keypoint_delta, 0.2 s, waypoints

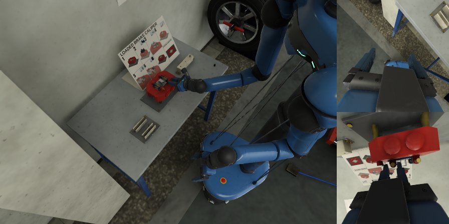R 1 1137 834, -69 50 52, -61 -1 -79, 24. L 105 1072 281, -48 88 1, 1 0 100, 94. Base. Camera 1274, -2 88 48, 100 2 0

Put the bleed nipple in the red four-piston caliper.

R509480507515511505503508499 L500500499501499501502500501 B501500500
